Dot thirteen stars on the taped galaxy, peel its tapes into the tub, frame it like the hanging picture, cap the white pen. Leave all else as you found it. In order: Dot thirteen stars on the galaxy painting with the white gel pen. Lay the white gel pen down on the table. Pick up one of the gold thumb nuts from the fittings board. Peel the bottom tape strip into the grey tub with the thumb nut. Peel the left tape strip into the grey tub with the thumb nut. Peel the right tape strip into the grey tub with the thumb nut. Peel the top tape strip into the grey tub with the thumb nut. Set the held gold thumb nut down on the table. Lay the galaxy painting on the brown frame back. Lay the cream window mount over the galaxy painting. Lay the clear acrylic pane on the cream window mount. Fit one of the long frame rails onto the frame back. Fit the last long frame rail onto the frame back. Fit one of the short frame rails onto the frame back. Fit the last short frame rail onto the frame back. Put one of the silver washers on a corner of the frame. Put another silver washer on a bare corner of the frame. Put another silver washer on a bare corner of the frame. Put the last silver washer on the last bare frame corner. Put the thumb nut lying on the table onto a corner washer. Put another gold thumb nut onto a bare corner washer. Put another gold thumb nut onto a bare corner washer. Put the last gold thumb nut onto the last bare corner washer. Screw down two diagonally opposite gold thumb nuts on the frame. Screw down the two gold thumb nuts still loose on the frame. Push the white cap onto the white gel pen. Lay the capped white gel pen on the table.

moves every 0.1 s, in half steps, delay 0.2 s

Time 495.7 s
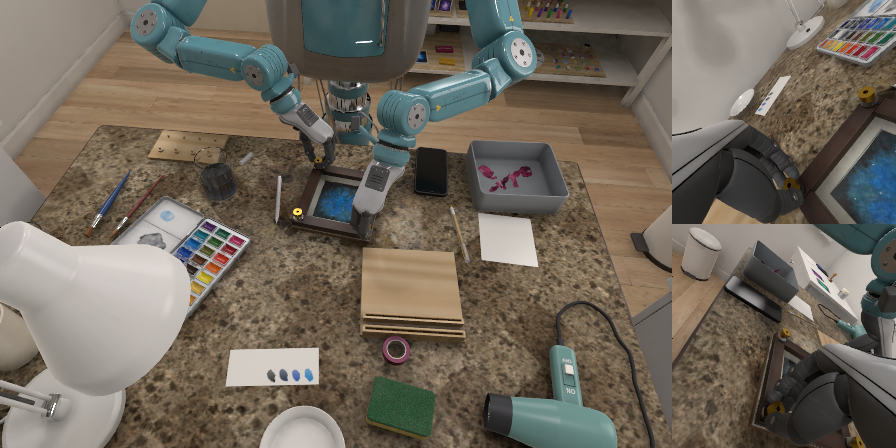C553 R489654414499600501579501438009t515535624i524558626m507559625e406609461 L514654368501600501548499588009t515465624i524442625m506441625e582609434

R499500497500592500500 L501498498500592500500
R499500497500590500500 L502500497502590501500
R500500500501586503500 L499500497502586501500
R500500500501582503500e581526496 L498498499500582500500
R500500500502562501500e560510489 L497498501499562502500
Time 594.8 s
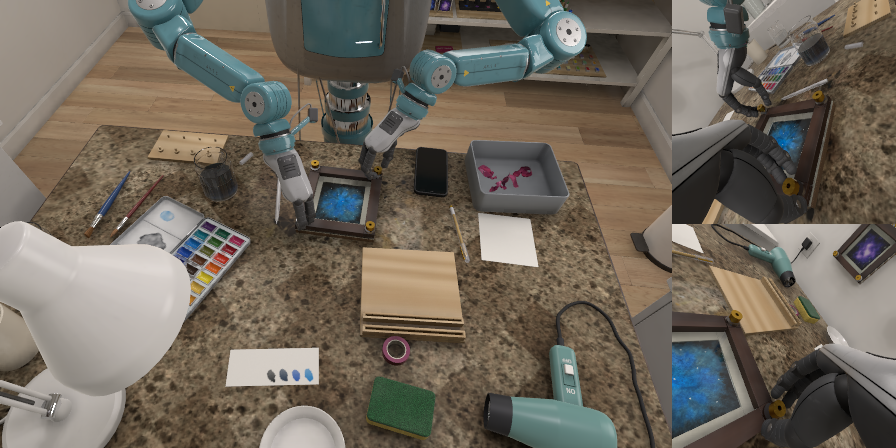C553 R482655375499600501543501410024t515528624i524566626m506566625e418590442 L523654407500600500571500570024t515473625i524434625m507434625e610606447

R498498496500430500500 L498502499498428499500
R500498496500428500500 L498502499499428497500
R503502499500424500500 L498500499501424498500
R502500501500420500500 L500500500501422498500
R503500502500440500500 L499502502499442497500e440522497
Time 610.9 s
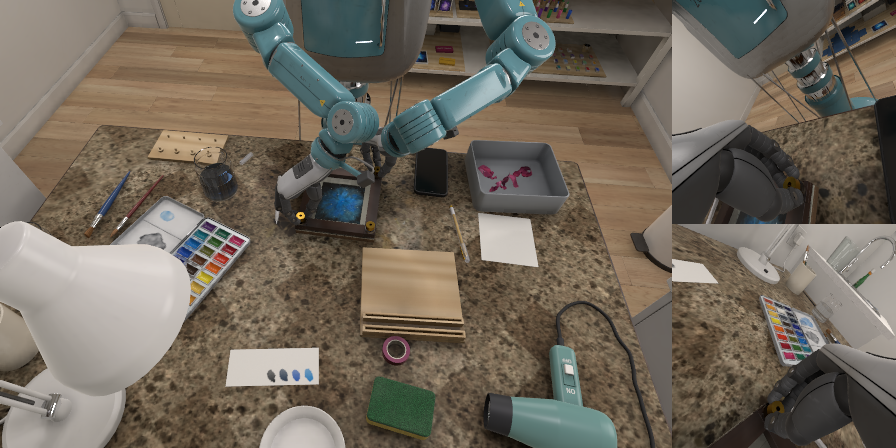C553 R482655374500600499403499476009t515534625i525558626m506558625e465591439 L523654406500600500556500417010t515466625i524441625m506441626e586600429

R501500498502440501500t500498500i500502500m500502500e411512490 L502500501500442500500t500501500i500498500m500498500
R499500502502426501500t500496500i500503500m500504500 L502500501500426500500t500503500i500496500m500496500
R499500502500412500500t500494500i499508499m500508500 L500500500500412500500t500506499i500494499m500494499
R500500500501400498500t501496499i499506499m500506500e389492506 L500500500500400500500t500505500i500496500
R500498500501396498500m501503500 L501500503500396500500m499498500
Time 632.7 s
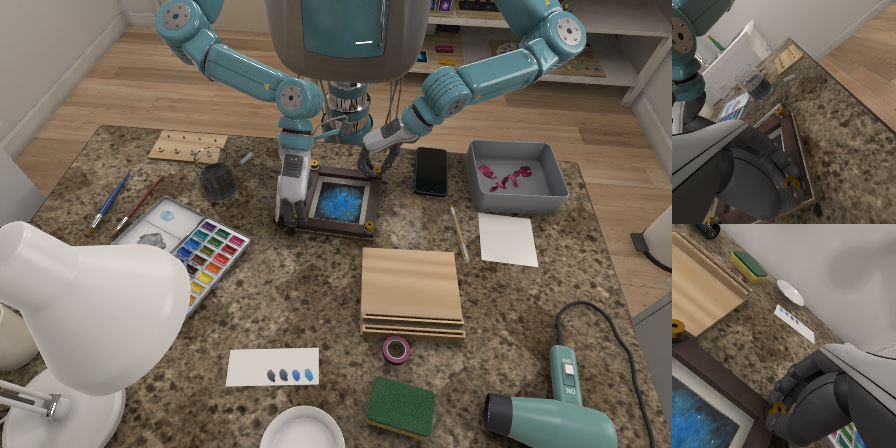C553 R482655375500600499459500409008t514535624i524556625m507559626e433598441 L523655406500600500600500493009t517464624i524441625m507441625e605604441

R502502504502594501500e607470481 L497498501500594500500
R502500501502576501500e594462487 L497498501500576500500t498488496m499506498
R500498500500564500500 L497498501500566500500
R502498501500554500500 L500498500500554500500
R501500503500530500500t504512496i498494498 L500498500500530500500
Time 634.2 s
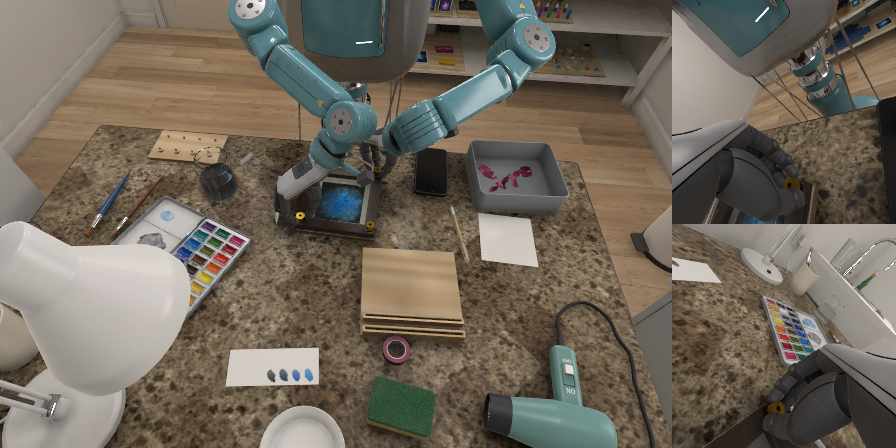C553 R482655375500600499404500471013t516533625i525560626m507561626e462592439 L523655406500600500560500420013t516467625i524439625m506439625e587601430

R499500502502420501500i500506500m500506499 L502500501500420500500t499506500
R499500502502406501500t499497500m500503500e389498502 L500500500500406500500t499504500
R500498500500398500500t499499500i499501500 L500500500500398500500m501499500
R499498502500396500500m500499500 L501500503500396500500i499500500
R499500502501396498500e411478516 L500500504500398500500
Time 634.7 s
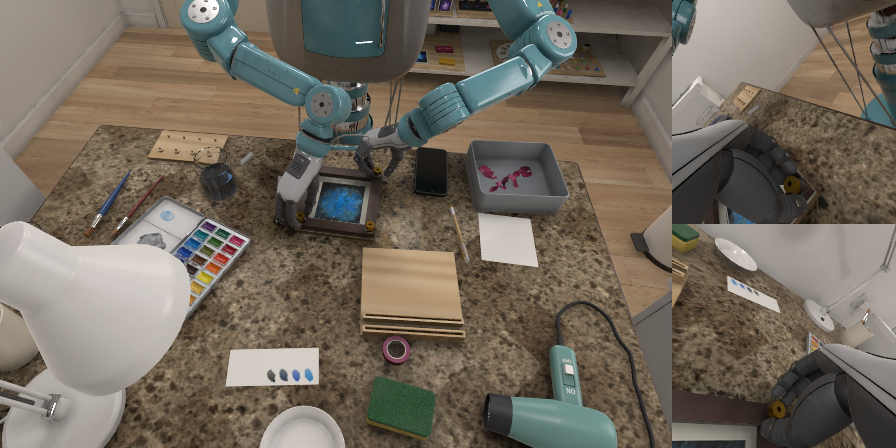C553 R482655375499600500450499413025t515527625i524567626m507567626e435593438 L523655406500600500599499483024t515472624i524433625m506434625e604604440

R500500500501396498500 L499500502502396501500e519536548
R499498497501400498500 L498500499502398501500
R499500497501410498500e462470507 L500502500500408500500
R499498497501420498500e482462498 L501500498498420499500
R499498497500428500500 L500500500498426499500
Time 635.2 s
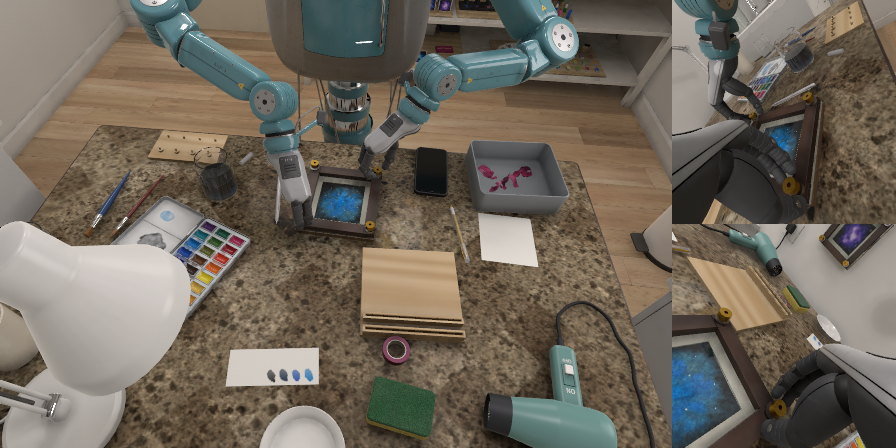C553 R482655375499600500531501405024t515527625i524567626m507567626e419588441 L523655407500600501579500561024t515473624i523434625m507434625e609610449

R499498497498434499500 L498500499500432500500
R499498497500436500500 L498502499500436500500
R499498497500436500500 L500502500501436498500
R501500498500430500500 L500500500499430497500
R501500498500424500500e564538489 L498500499499424497500
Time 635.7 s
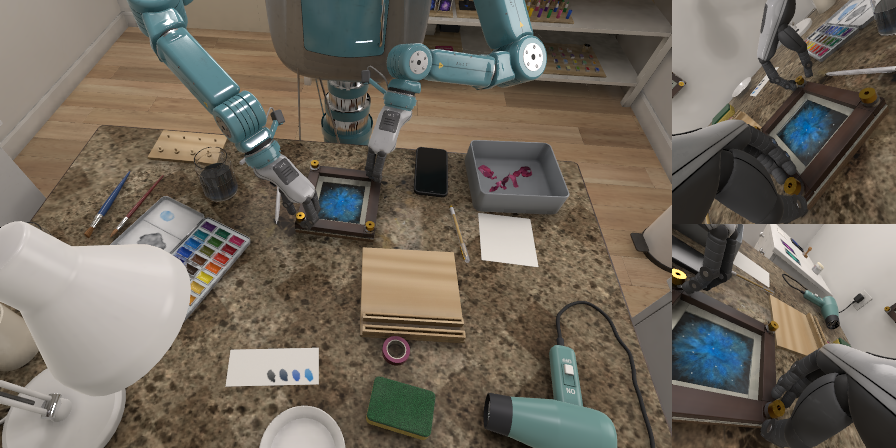C553 R481655375499600500584501446024t515527625i524567626m507567626e419585440 L523655406499600500521500598024t515473624i523434625m507434625e596623455

R502500501500432500500 L497500501500434500500
R502502504500460500500 L500502500500464500500
L502502501
hold
R498500499 L499500502501500498500
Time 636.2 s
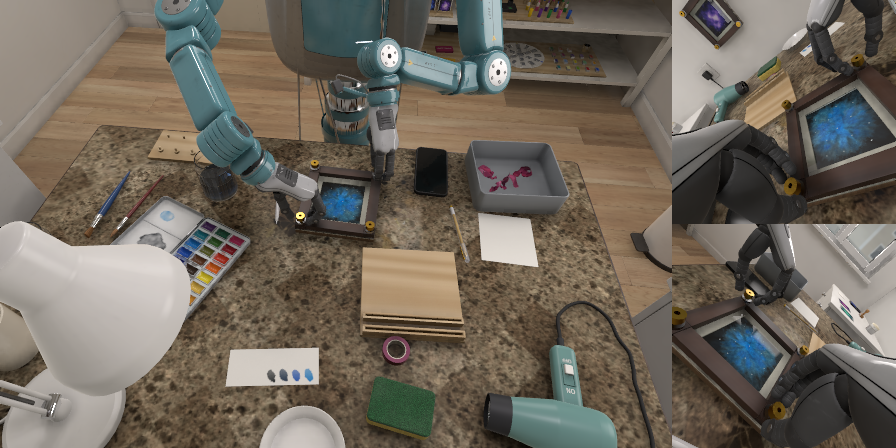C553 R482655375500600500599500488024t515527625i524567626m507567626e431590438 L523655406499600500478500597024t515473624i523434625m507434625e583629456

hold
hold
hold
R500500500500502500500t500502500i500497500m500498500 L498500499500502500500t500498500i500501500m500502500
R500500500500504500500t500506500i500494500m500494500 L498500499500504500500t500495500i500504500m500505500
R500500500500506500500i500494500 L500500500500506500500t500495500
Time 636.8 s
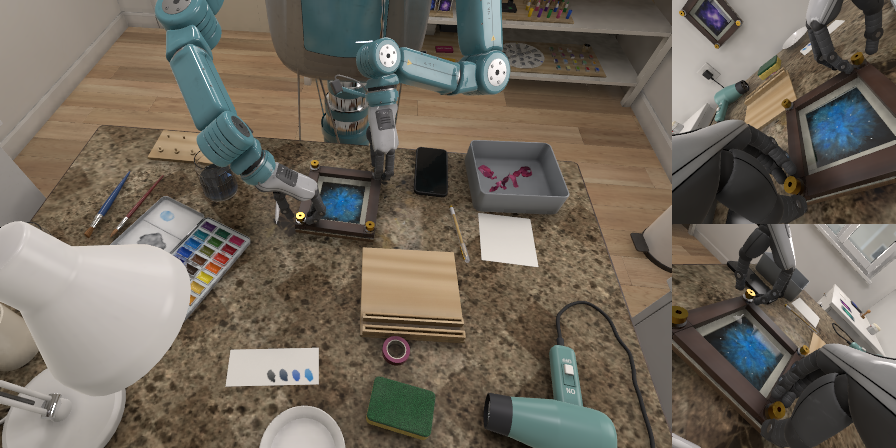C553 R482655375500600499599500487024t515528625i524566626m507566626e431590438 L522655407500600500478500598023t515472624i523434625m507434625e582629456

R500500500500506500500t500505500i500493500m500494500 L500500500500508500500t500495500i500504500m500505500
R500500500500508500500t500505500i500493500m500494500 L500500500500510500500t500495500i500504500m500505500
R500500500500516500500t500500499m500497500 L500500500500514500500t500498500i500504500m500503500
R498502499500538500500t501506498i499497498m499498498 L500500500500536500500t500501499i500505500m500500499
R497502501500562500500t501512496i499496497m499496497 L500502500500560500500t500496499i500501500m500503499e565472492
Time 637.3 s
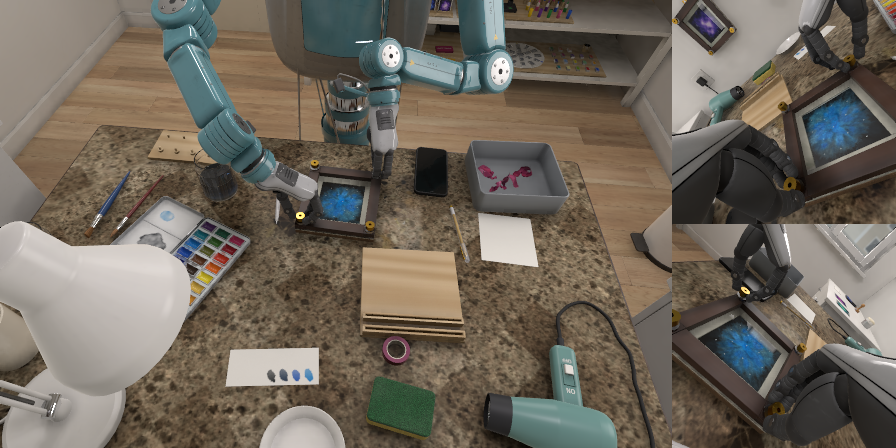C553 R482655375499600500598500479012t515532625i524558627m507559627e428590439 L522654407500600500486500599013t516467625i524439625m507440626e585628455

R497500501500574500500t502516495i499494497m499494496 L500500500499572502500t500490497i499502499m499505498
R499500502498572499500t502514496m500493497e459486512 L500500500501574503500t501486496i499504498m499507498
R502500501499570497500i498493498e477512514 L500500500502572501500t500485495i499506497
R503500502499574497500t503512496e492536516 L501500498500572500500t500487496
R502500501500582500500 L501500498500580500500m500506497
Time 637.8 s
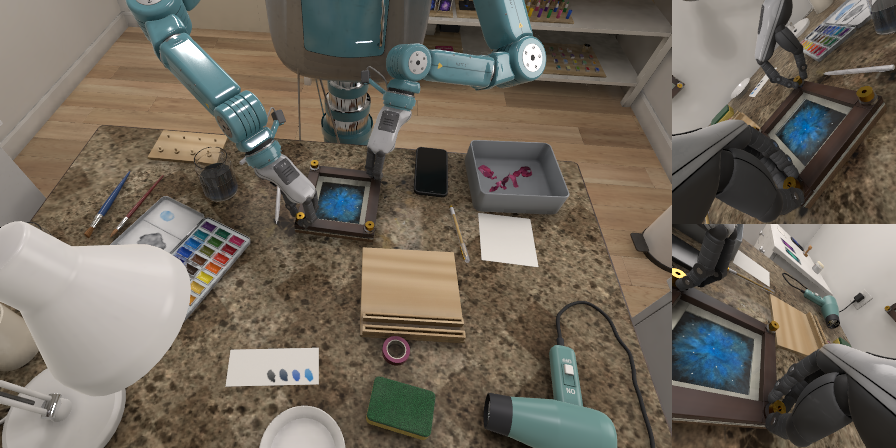C553 R481655375499600500569501427008t514535624i524558625m506560625e417589443 L522655406500600500546500589009t516465624i524440625m506442625e601619453

R501500498500590500500 L501500498501588503500
R501500498498598499500 L501500498501596503500t499487496
R501498498498604499500 L501500498502602501500
R501500498500606500500 L501500498502604501500
R501500498500608500500e597512482 L501500498502606501500
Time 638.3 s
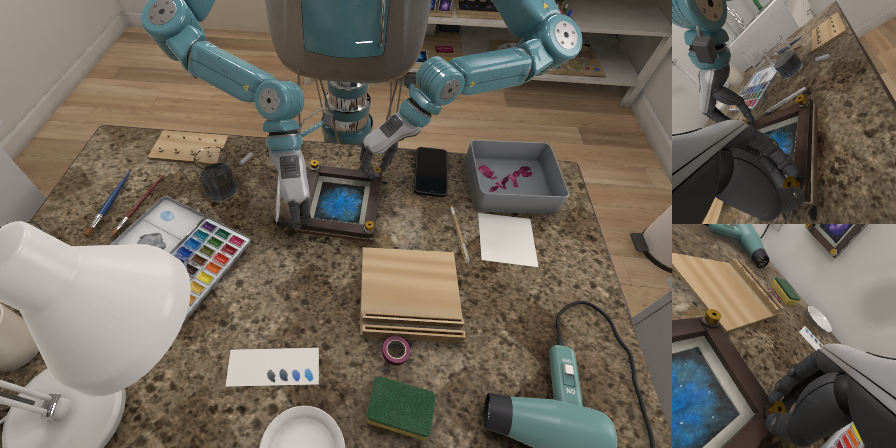C553 R482655375500600500493500400009t514535624i524558625m506560625e424598443 L523655406501600500596499527008t517464624i524440625m506442625e609606445

R503498499500608500500 L500498500500608500500
R502500501502606501500e615482481 L498498499500606500500
R501500503502590501500e603464481 L497498501502590501500
R501500503501572503500e590456487 L499498502502572501500
R502500501500562500500t505512496 L499498502499562502500
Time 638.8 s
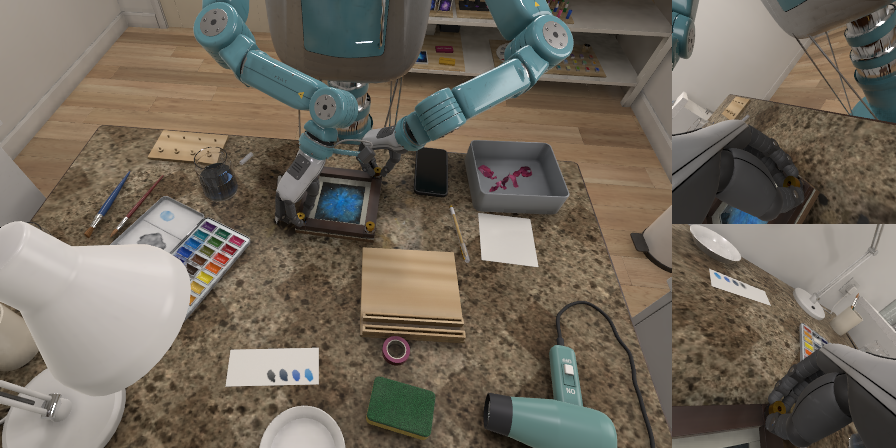C553 R482655374500600500420500440009t514535624i524558625m506559625e446599440 L523655406500600500584500445008t517464624i524440625m506442625e597602435

R500498500500550500500 L500498500497550501500
R500498500500526500500 L498498499498526499500t498488496i499507498
hold
R500500500
L500498500500500500500
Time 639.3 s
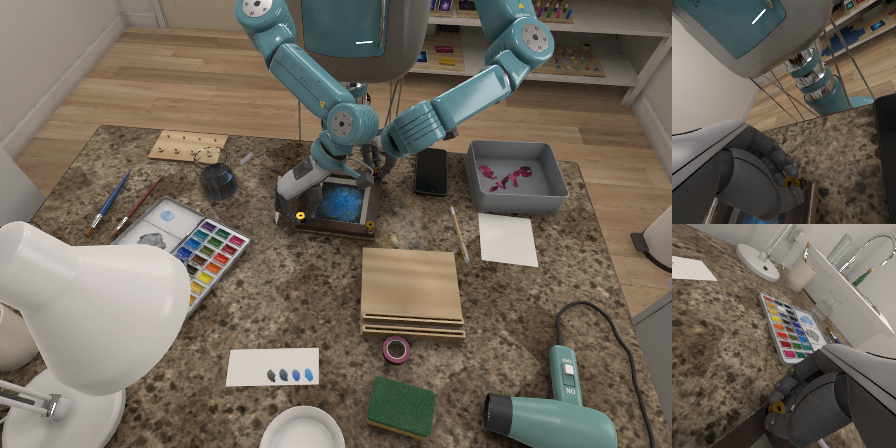C553 R482655375500600500402500478009t515535624i524558626m506559625e467591440 L523655406500600500554500416008t517464624i524440625m506442625e585600429

hold
hold
hold
R499498502500498500500t502507498i499496498m500496498 L499500502500498500500t498493498i499503499m500503499
R499498502500496500500t500501500i500499500m500499500e486496496 L501500503500496500500t500499500i500501500m500501500
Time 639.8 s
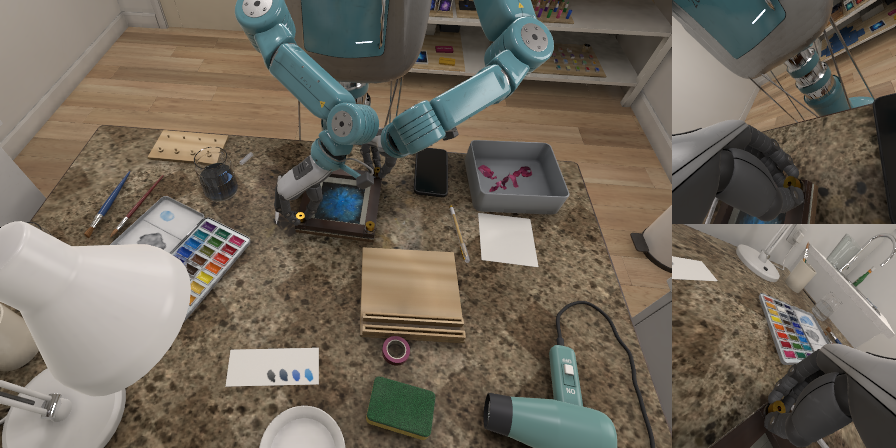C553 R482655375500600500403500478009t515535624i524558626m506559625e467591440 L523655406500600500554500416008t516464624i524440625m506442625e585600429

R499500502500494500500t500499500i500501500m500501500e484496495 L501498503500494500500t500501500i500499500m500499500
R500500500500488500500t500499500i500501500m500502500 L502500501500486500500t500501500i500498500m500498500
R501500498500464500500t500498500i500502500m500502500 L502500501500464500500t500501500i500497500m500498500
R500500500500438500500t500498500i500503500m500503500 L502500501500440500500t500502500i500497500m500497500
R499500502500422500500t500495500i499507500m500505500 L502500501500422500500t500506499i500495500m500494499
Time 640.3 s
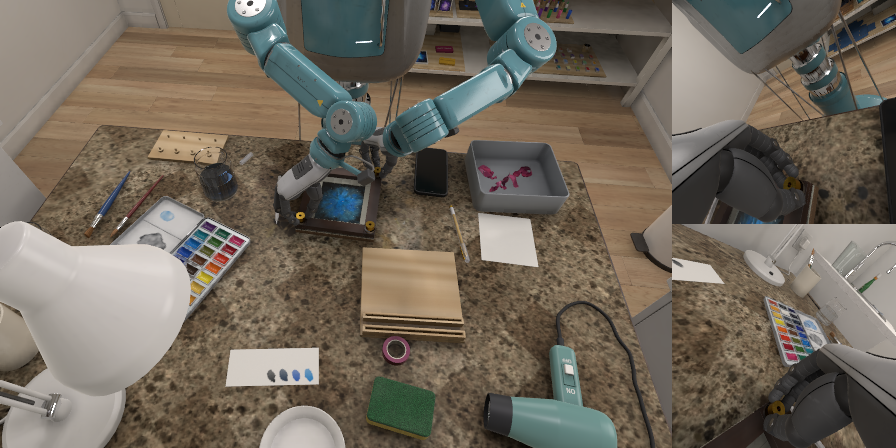C553 R482655374500600499407500464014t515533624i524560626m506562626e459592438 L523655406500600500566500425013t516467625i524438625m506439626e589601431

R499500502502410501500t500495500i499506500 L500500500500408500500i500497500
R500498500500400500500t500497500i500503500e390488505 L500500500500400500500t499504500m500497500
R500498500500396500500 L501500503500396500500
R499500502501398498500 L501500503502398501500
R500500500501398498500e423476517 L499500502502398501500
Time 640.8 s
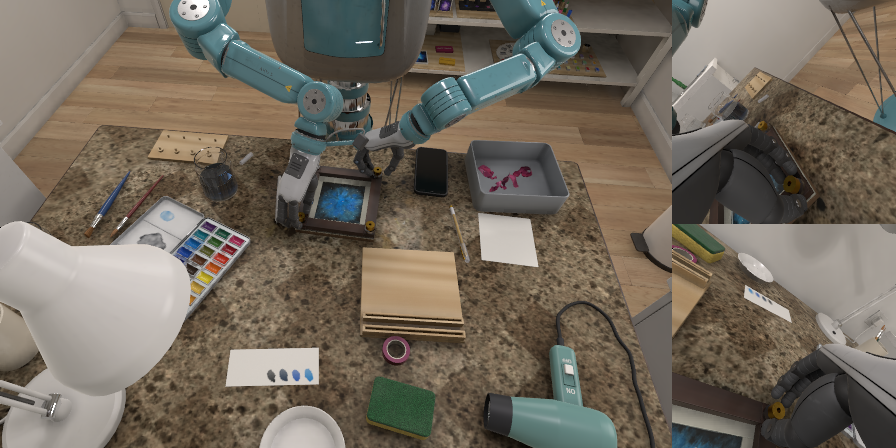C553 R482655375499600499464499407024t515528624i524566626m507567626e431591438 L523655406501600500600499498024t516473624i524434625m506434625e606604442

R500500500501400498500 L497500501500400500500
R500498500500410500500 L497500501499408502500
R500500500500420500500e478466498 L498500499499418502500
R499500497501426498500 L501500498500426500500
R499498494501432498500 L501500498498432499500
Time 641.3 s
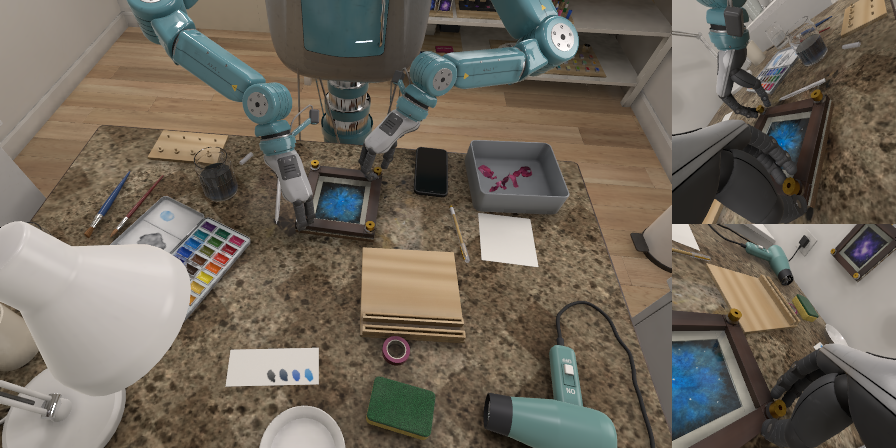C553 R482656376499600500547500412024t515528624i524566626m507567626e417585441 L522655407500600500567500574024t515473624i524434625m506434625e607612451

R499498494500438500500 L498500499498436499500
R501498498500440500500 L498500499500438500500
R500500500500434500500 L500502500501434498500
R501500498500426500500e554542494 L500502500501428498500
R500500500500424500500 L498500499499426497500
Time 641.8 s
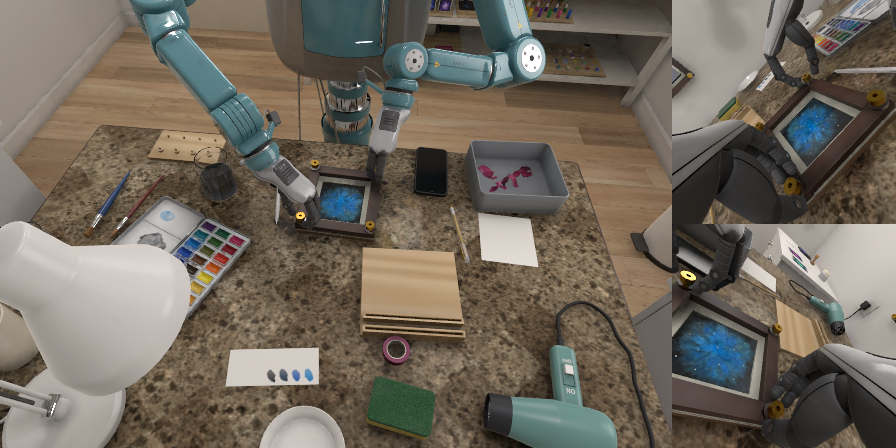C553 R481655375499600500585500447024t515528624i524566626m507567626e419585440 L523655406499600500520500598024t515473624i524434625m506434625e598621453

R501502503500448500500 L500500500499450497500
R502500501 L499500502
R500500500499496502500 L500500500500498500500
hold
hold
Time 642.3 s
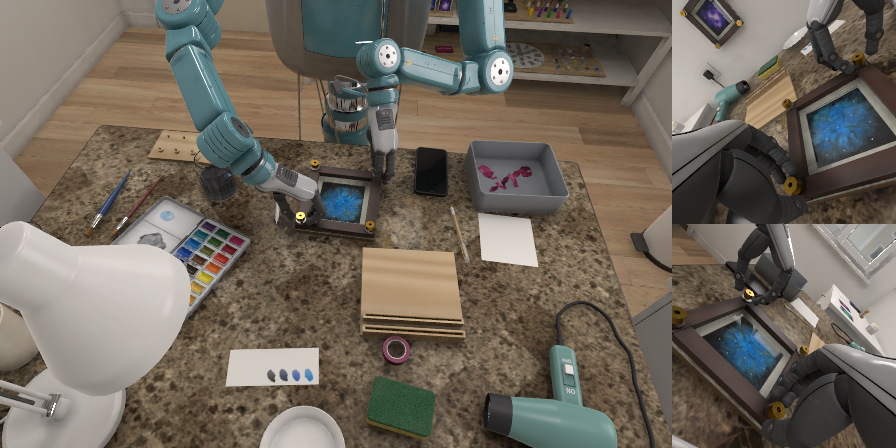C553 R482655375500600500599500488024t515528624i524566626m507567626e431590438 L522655407500600500477500597024t515473624i524434625m506434625e583628454

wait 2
R499500502500502500500t500505500i500493500m500494500 L499500502500502500500t500494500i500504500m500505500
R499500502500504500500 L499500502500504500500
R499500502500506500500t500505500i500493499m500494499 L499500502500506500500t500494500i500504500m500505500
R500500500500506500500t500504500i500493499m500494499 L498500499500506500500t500495500i500504500m500505500
R500500500500508500500t500504500i500498500m500494500 L498500499500508500500t500496500i500504500m500505500
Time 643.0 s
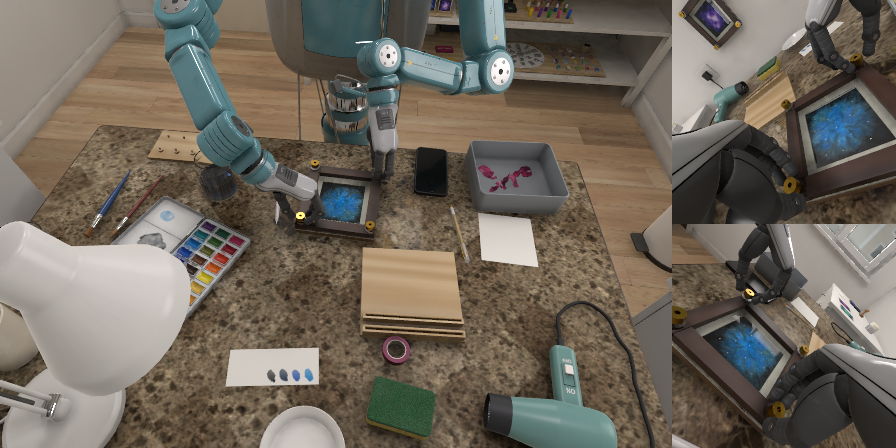C553 R481655375500600500599500486014t515532624i524560626m507562626e430590438 L522655407500600500479500598015t515468624i524438625m506438625e584627454

R498500499500516500500t500503499i499498499m500499499 L500500500500516500500t500501500i499504500m501500500
R498502499500538500500t501511496i498496498m499496497 L500502500500538500500t500497499i499500500m500501499e542482494
R498502499500560500500t502517494i498492497m499493496 L500502500500560500500t501490497i499503499m500505498
R498500499500570500500t502518493i498491496m499491496 L502500501500570500500t501483495i499506498m499508497
R500500500498570499500t502516494i498490496e463482509 L503500499500570500500t501480493i498509497m499510496
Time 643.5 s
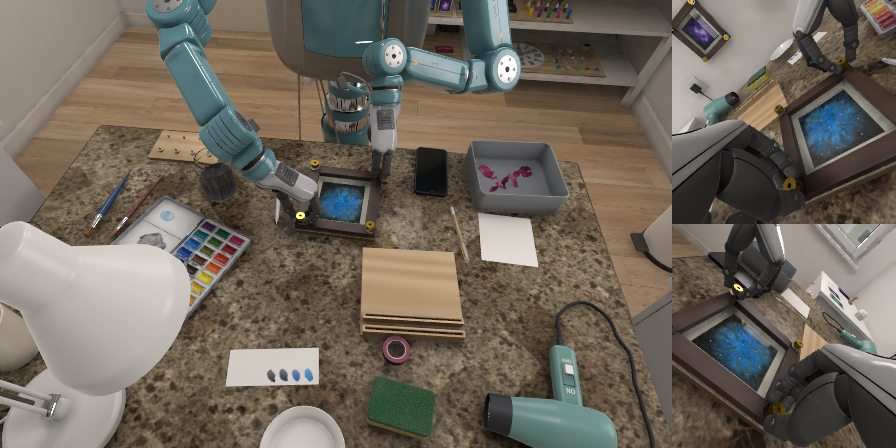C553 R482655375499600500596501471011t515533624i524558625m506560625e425590440 L522655407500600500495500600012t515467625i524440626m506440626e588626453

R502500501499568497500 L501500498502568501500
R502500501501570498500i498491497 L501500498502568501500i498510496m500510496
R502500501501574498500 L501500498501572503500
R503498499498580499500 L501500498501578503500t499482493
R503498499498590499500 L501500498500586500500
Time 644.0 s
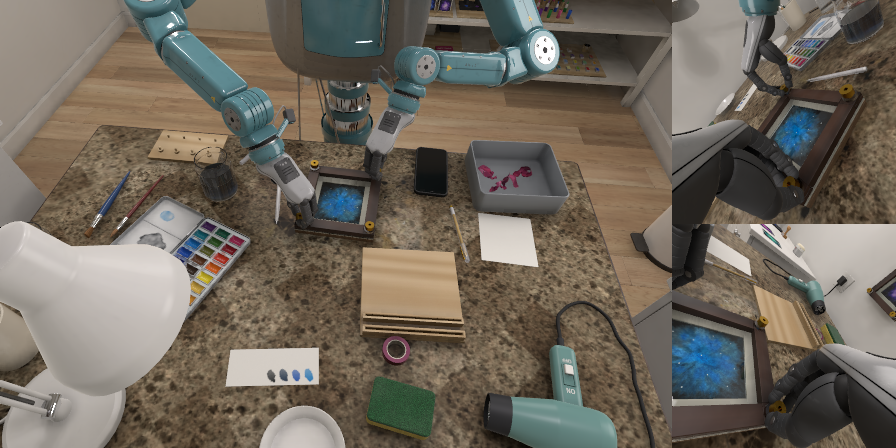C553 R481655375499600500555501416008t515535623i524558625m506559625e417587442 L522655407501600500561500580007t517464624i523441625m505442625e606613451

R503500499500598500500 L501500498500596500500
R501500498500604500500e570524484 L501500498502602501500
R501498498500606500500 L501500498502604501500
R501498498500606500500 L499500497500604500500
R501500498500604500500 L498500499500604500500
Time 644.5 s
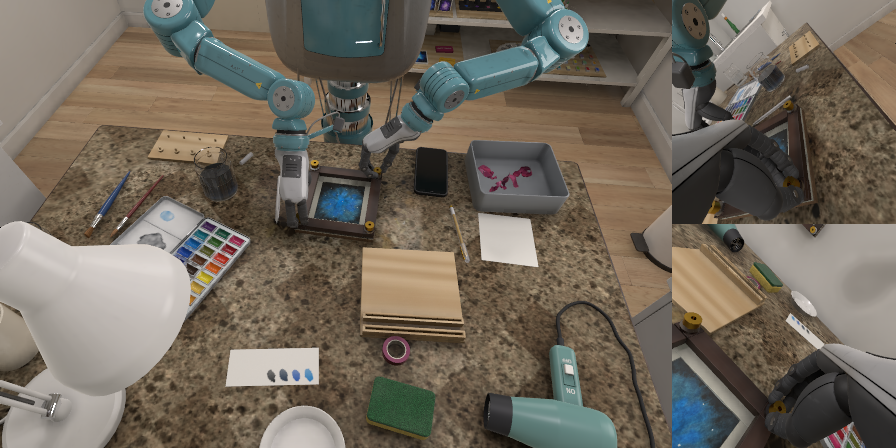C553 R482655375500600499474500404008t515535623i524557625m506559625e431594440 L523655406500600500600500508007t517464624i524441625m506442625e606603441

R501500503502578501500e588498493 L499498502502578501500
R501500503502538501500 L499498502502538501500
Lt498482493m500509496
hold
hold
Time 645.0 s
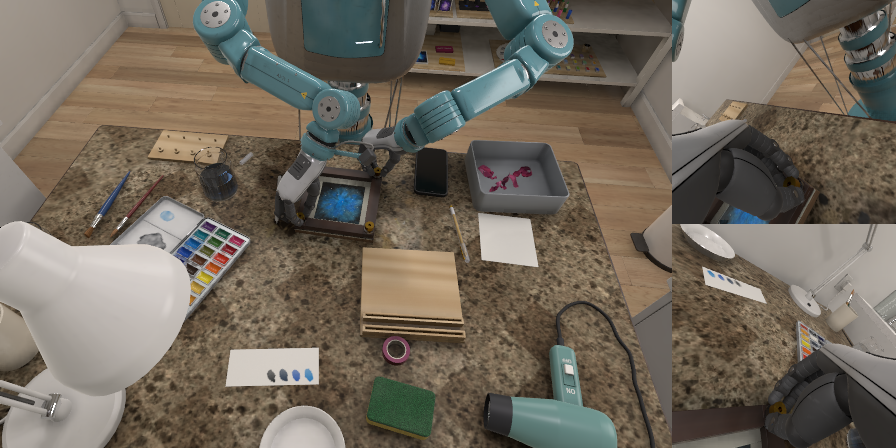C553 R482655374500600499421500438008t515535623i524557625m506559625e448595438 L523655406500600501585501447007t517464624i524441625m506442625e596602434

Rt501515495i498493498 Lt498483493i499509497m500508496
Rt501507498i499497499m500496499 Lt499492497i499504499m500504498
Rt501500500i500500499m500499500 Lt501500500i499500500m499500500
Rt501499500i500501500m500501500 Lt500501500i499499500m500499500
Rt500499500i500501500m500502500 Lt500501500i500498500m500498500
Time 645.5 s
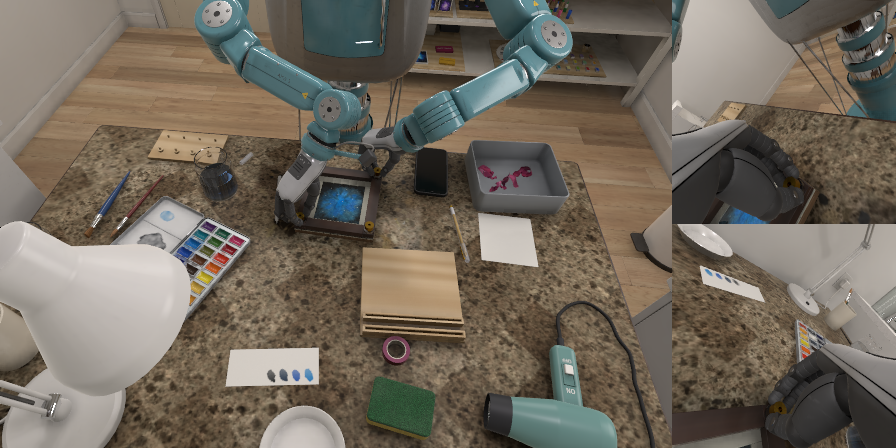C553 R482655375500600500421500438010t514534624i524558625m506560625e448595438 L523655406500600500585500447009t516465624i524441625m506441625e596602434

Rt500498500i500502500m500502500 Lt500501500i500498500m500498500
Rt500497500i500503500m500503500 Lt500502500i500497500m500497500
Rt500495500i500508500m500505499 Lt499507500i500493500m500493500
Rt501496500i500508500m500504500 Lt499506500i500494500m501494500
Ri500505500m501503500 Li500498500
Ri500501500
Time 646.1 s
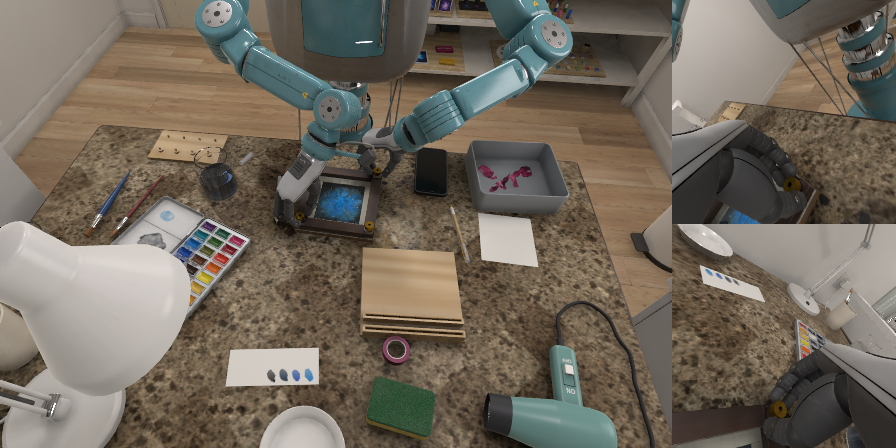C553 R482655375500600500421500438022t514529624i524566625m506566625e448595438 L523655406500600500585500447023t516472625i524433625m506434626e596602434

R500498500 Li500501500
hold
hold
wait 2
R497500501500464500500 L499500502500464500500
R496500502500426500500 L501500503498426499500
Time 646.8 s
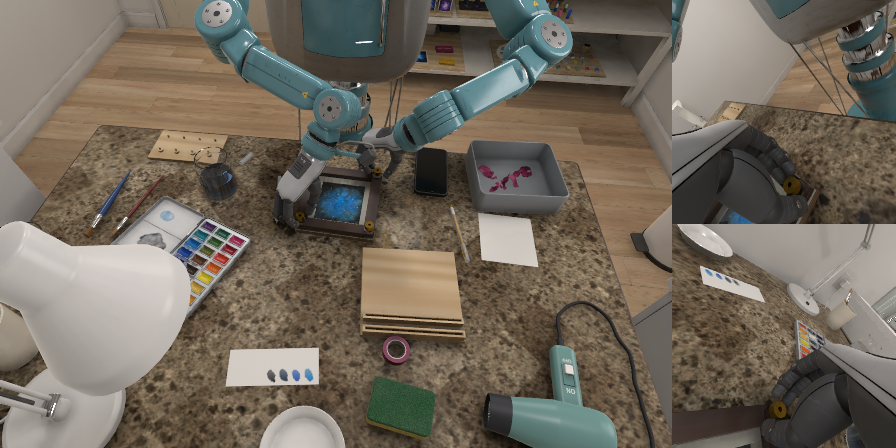C553 R482655375500600500421500438024t515528624i524567625m507567625e448595438 L523655406500600500585500447025t516473625i524434625m506433626e596602434

R495500504500410500500 L501500503500410500500
R498500503500408500500e409484512 L501500503500408500500
R499502502500408500500 L500500500500408500500
R498500499500408500500 L499500502500408500500
R498500499500408500500e445474512 L499500502500408500500
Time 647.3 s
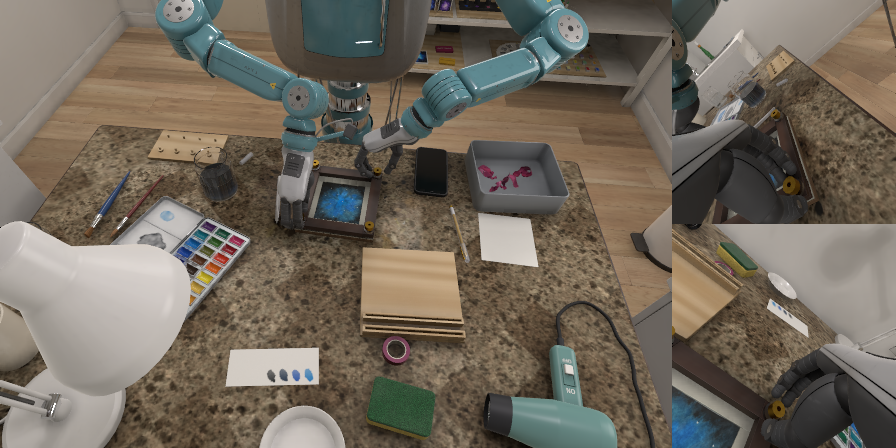C553 R482655375499600500486499401024t515528624i524567625m507567625e425593441 L523655406501600500598499520025t516473625i524434625m506433626e609603443

R498500499501414498500 L500500500499414502500
R498498499501446498500 L499498497499444502500
L499500497499478502500
L501500498
R500500500500500500500
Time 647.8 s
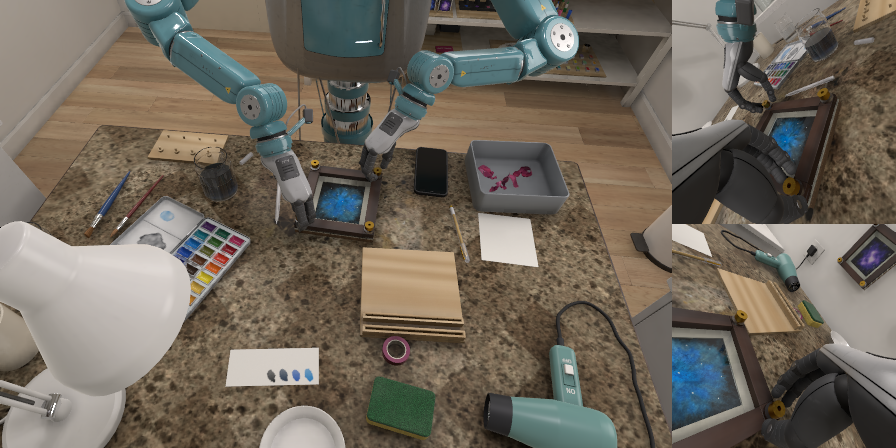C553 R481655375500600500542500409024t515528624i524567625m507567625e417588442 L522655406500600500571500571025t516473625i524434625m506433626e608610449

Rt500501500i500498500m500497500 L500500500t499497500i500502500m500504500
Rt500503500i500496500m500495500 Lt499495500i500505500m500506500
R500500500500502500500i500496500 L500502500501502498500t500495500m500506500
R500500500500504500500t500503500i500496500m500495500 Lt500495500i500505500m500506500
Rt500502501i500496500m500495500 L500500500500502500500t500495500i500505500m500506500
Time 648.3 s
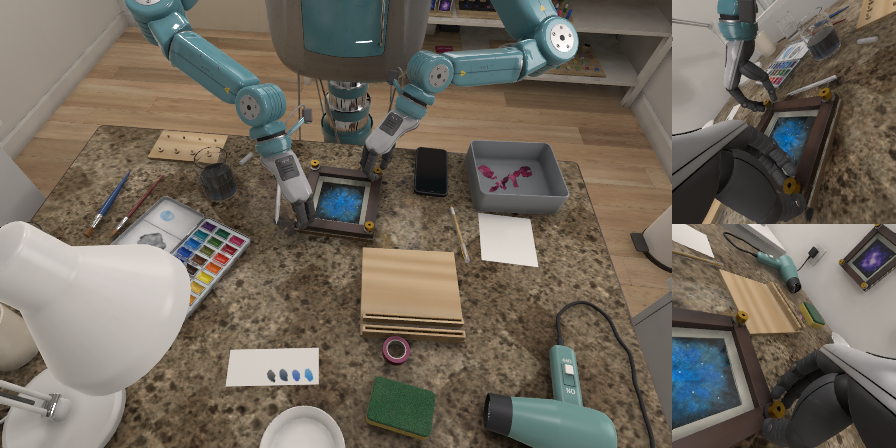C553 R481655375500600500542500409020t515529624i524564625m507564625e417588442 L522655406500600500571500570018t515470625i524437625m506437626e608610449

R500500500500502500500t500502501i500496500m500495500 L500500500500502500500t500495500i500505500m500501499
R500502500500502500500t500503500i500496500m500500499 L502500501500504500500t500500499
R500502500500502500500t500505500i500495500m500501499 Lt501490497i499504498m500507497
R500502500500508500500t500502499i499500500m500498499 L500500500500506500500t501483494i498507497m499511496
R500500500500530500500t500509497i499497498m499493498 L500500500500530500500t502481493i498509496m499512495
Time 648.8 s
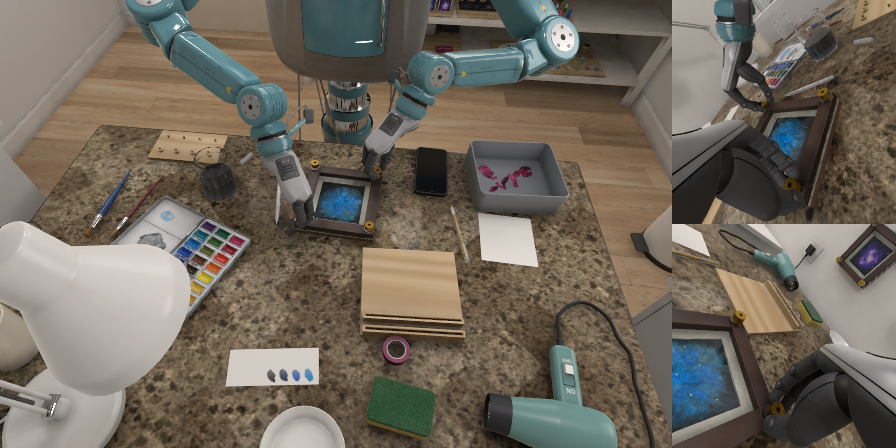C553 R481655375500600499540500408012t515533625i524559626m507561625e417588442 L523655406500600500573500569011t515467624i524441626m507440626e609609449

R500500500500556500500t501514495i498494497m499491497 L500500500500556500500t501483494i499508497m499510496
R502500501500570500500t502516495i498492497e534516491 L500500500500570500500
R500500500500572500500t503516495m500492497 L500498500502572501500
R500498500500572500500t504517494i498492497 L500498500502572501500t500481493i498509497m500510496
R500498500500572500500m500491496 L500498500500572500500t501479492i498510496m500511495
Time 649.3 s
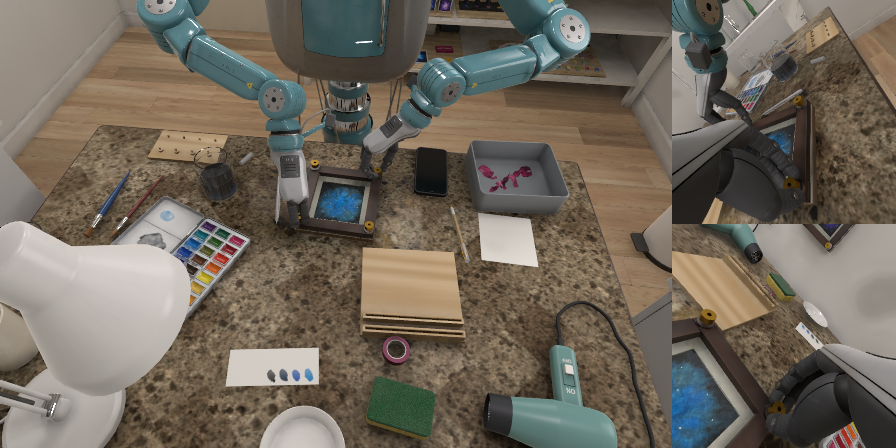C553 R482655375500600500494500400008t514535624i523558625m506558625e424592441 L523655406500600500596500528009t516465624i524442625m506442625e610603444

R501500498500570500500t504518493 L500498500499572502500t501476490i498511495m500512494
R501500498499570502500i499491497m499490496e570506488 L500500500499572502500t500483494i498508497m500509496
R500500500499572502500t505521492m499489495 L500498500500572500500t500484494
R500500500500568500500t506521492i498491497 L499498502500568500500
R500500500500542500500t507522492 L499498502500542500500m499509496
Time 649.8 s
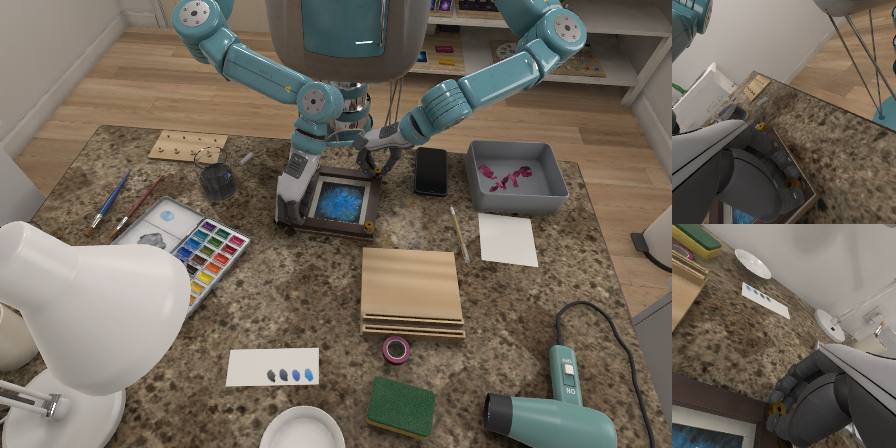C553 R482655375500600500434500425007t512535624i524556624m507559625e441595439 L523655406500600500593500464009t516465624i524441625m507441626e601601436

Rt508522491m499488494 L499498502500516500500
R499500502500502500500
Lt499481493i499509497m499510495
Lt499478492i499510497m499511495
Lt500476490i498511496m500512494
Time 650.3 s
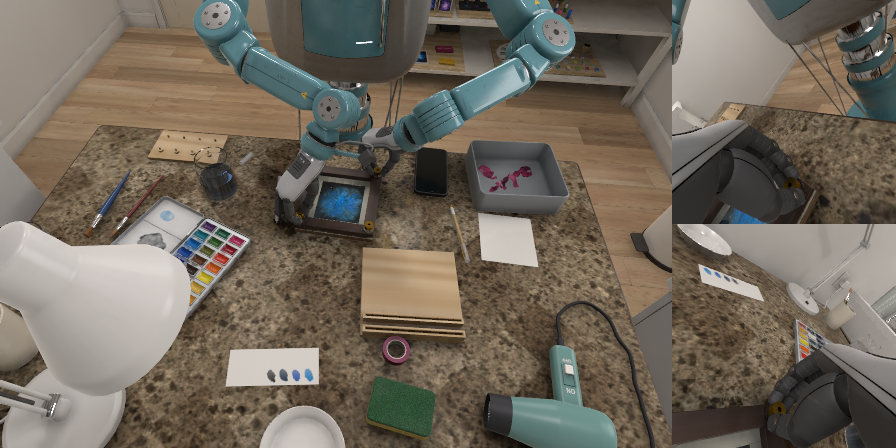C553 R482655375500600500421500438007t512535623i524557625m507559625e447596438 L522655406500600500585500447009t517466624i524441625m506442626e597601433

R500498500t509522491i498491496
R499498497 Lt500477491m500511495
hold
hold
hold
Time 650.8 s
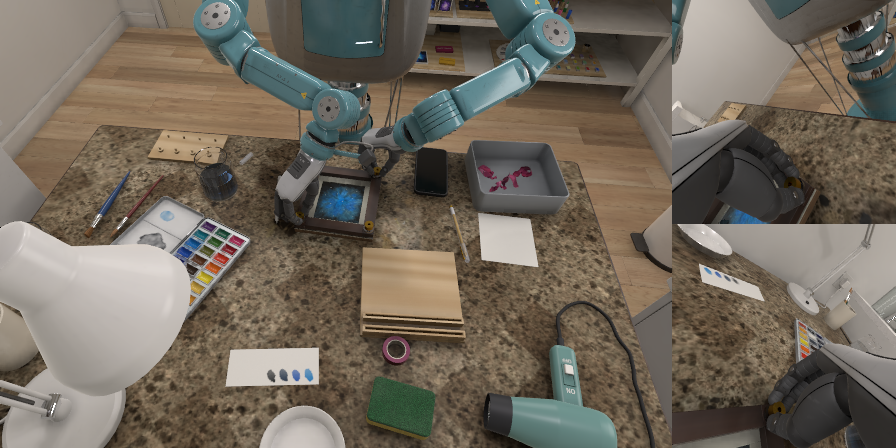C553 R482655375500600500421500438008t513535624i524556624m507558625e447596438 L522655406500600500585500447008t516465624i524441625m507442626e597601433

Rt505512496i499496498m499494497 Lt499488496i499506498m500506498
Rt500501500i500500501m500499500 Lt500501500i500501500m500501500
Rt500499500i500501500m500501500 Li500499500m500499500
Rt500499500i500502500m500502500 Lt500501500i500498500m500499499
Rt501499499i500502499m500502499 Lt500501499i500497499m500498499
Rt501498500i500503500m500503500 Lt500502500i500497500m500498500
Rt502495500i500507500m500506500 Lt499506500i500494500m500492500
Rt503495501i500507501 L501500498
